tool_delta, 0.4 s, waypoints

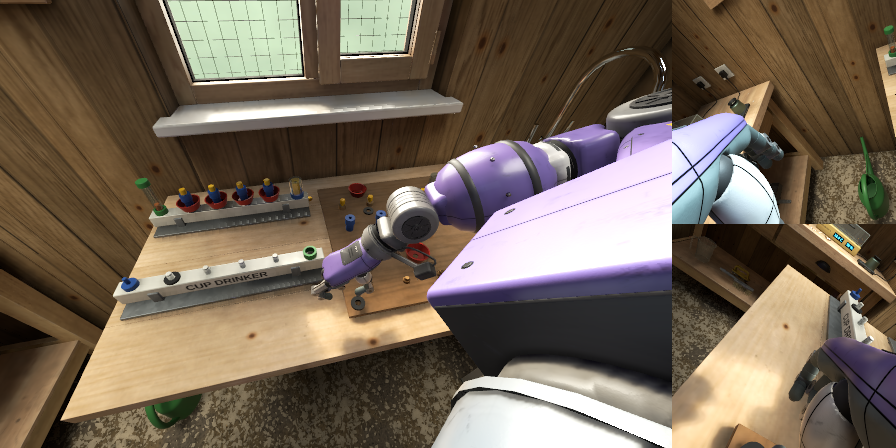R 15 442 246, 0 100 0, -99 0 -15, 28, tips 16 17 107, 16 76 108, 6 44 74, -10 41 66. L -477 134 -107, 0 100 0, 69 0 -72, 96, tips 15 12 123, 21 -106 124, 4 -106 125, -13 -107 122. Base. Head -44 44. Camera 475, 0 70 72, 100 0 0

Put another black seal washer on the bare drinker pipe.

R506472518501500490499t499500500m500500500r500500500 L500499500500500500500 B500500500 E503499
